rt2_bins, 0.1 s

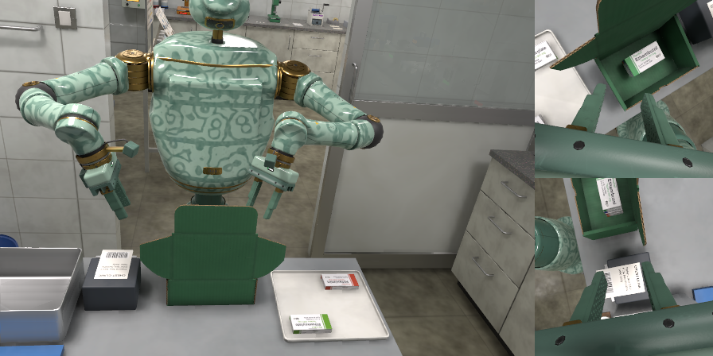R 525 -222 259, 0 38 -93, 100 0 0, 44. L 489 95 235, 24 -32 -92, -68 -73 8, 44. Base. Camera 1438 -88 822, -87 18 -46, 15 98 10

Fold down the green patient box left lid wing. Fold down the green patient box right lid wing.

0 132 132 126 128 128 128 154 131 138 131 125 126 114 153 128 128 128
